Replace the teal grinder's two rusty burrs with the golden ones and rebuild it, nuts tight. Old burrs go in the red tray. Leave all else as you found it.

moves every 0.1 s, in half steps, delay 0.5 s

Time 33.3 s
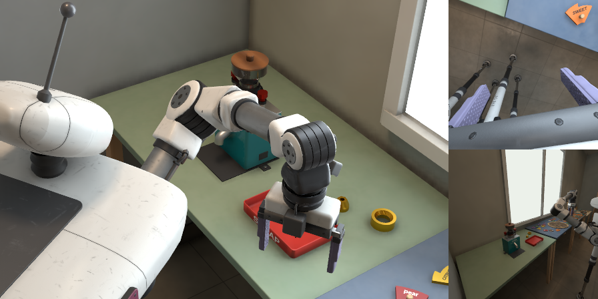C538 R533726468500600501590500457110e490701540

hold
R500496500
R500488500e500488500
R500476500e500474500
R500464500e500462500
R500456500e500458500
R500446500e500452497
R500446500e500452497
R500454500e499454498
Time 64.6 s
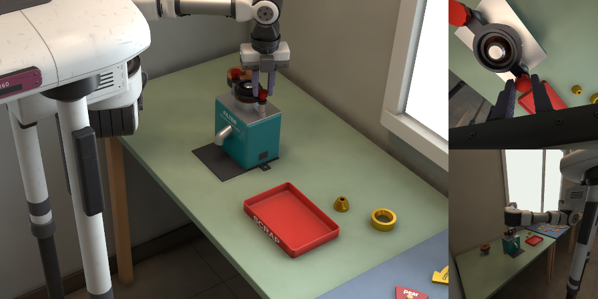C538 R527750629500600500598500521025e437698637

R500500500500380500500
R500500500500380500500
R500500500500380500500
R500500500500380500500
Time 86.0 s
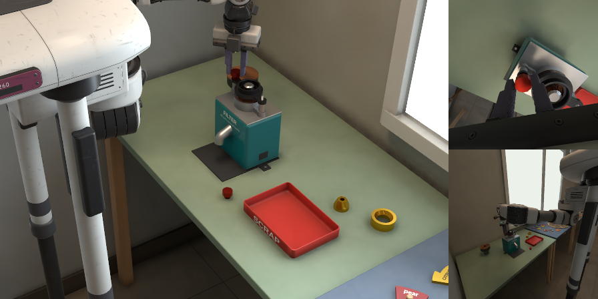C538 R511750654500600501599500486025e423692634

R500500500500380500500
R500500500500380500500
R500500500500380500500
R498500501500380500500
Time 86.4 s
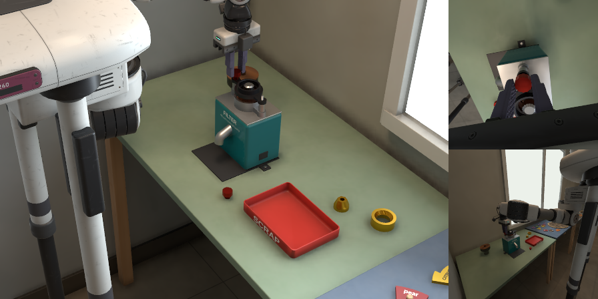C538 R511750654500600500581500558025e423688633

R498500501500380500500
R498500501500380500500e499494498
R500500500500378500500
R500500500500378500500e498504501
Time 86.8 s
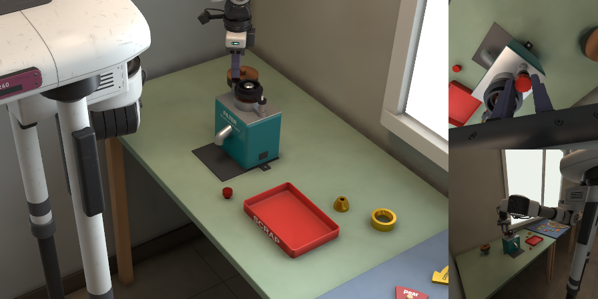C538 R511750654500600500508500600025e424683632

R498500501500380500500e496508501
R498500501500380500500
R498500501500380500500e497502500
R498500501500380500500e496506501
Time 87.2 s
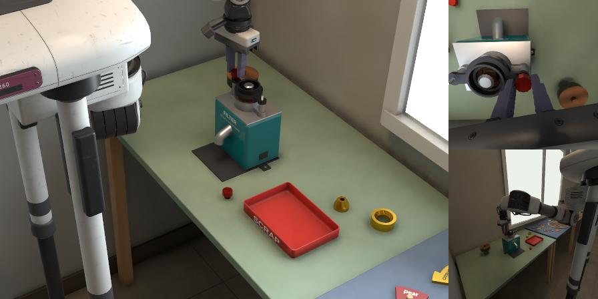C538 R511750653500600500422500563025e425679631

R498500501500380500500
R498500501500386500511
R498500501500424500500
R498500501500466500500
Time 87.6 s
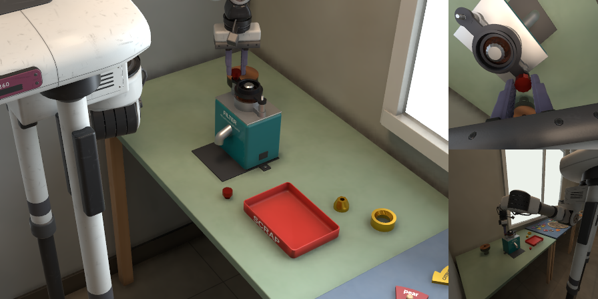C538 R512750653500600500402500481025e425678631

hold
hold
hold
hold
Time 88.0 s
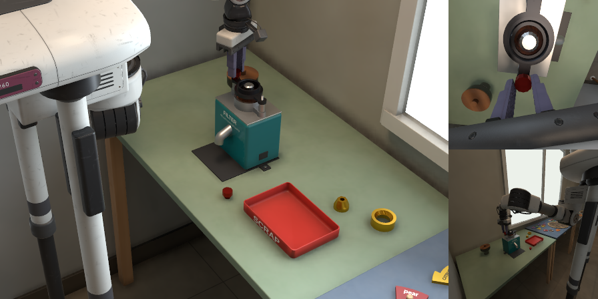C538 R512750654500600500447500415025e425677630

hold
R500500500500548500500
R500500500500596500500
R500500500500618500500
R500500500502620499500e494532508
R500500500502620499500
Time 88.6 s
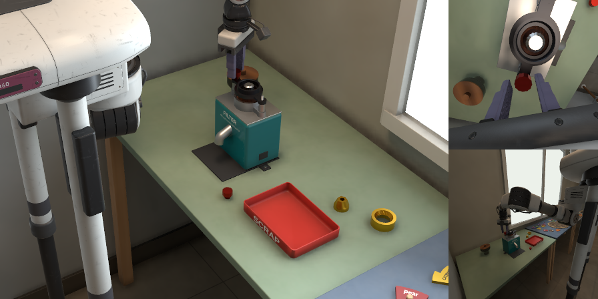C538 R511750654500600500453500412036e425676630

R500500500501620502500
R500500500501620502500
R502500499500620500500
R500500500500620500500
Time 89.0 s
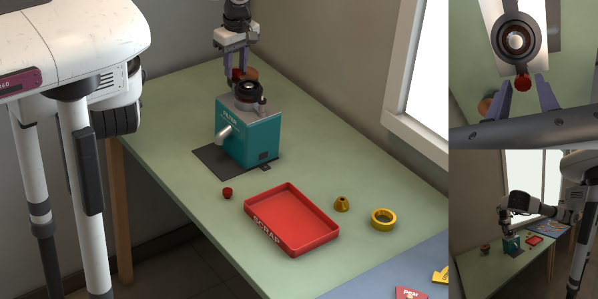C538 R511750654500600500414500449036e424679631

R500500500500620500500
R500500500500620500500
R500502500500620500500e500528506
R500500500500620500500
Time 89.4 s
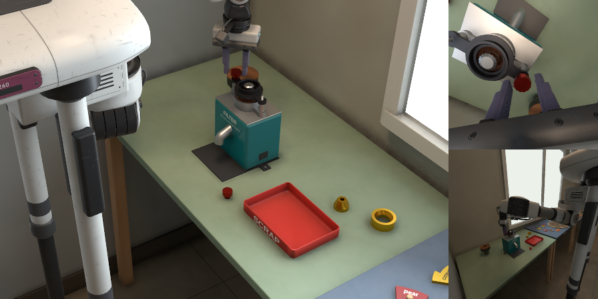C538 R511750654500600500405500532036e423685632

R500500500500620500500
R500500500501620502500
R500500500501620502500
R502500499500620500500
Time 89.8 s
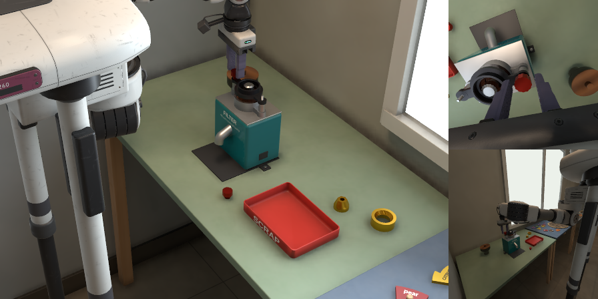C538 R511750654500600500464500593036e423689633

R502500499500620500500
R500500500500620500500
R500500500500620500500
R500500500500620500500
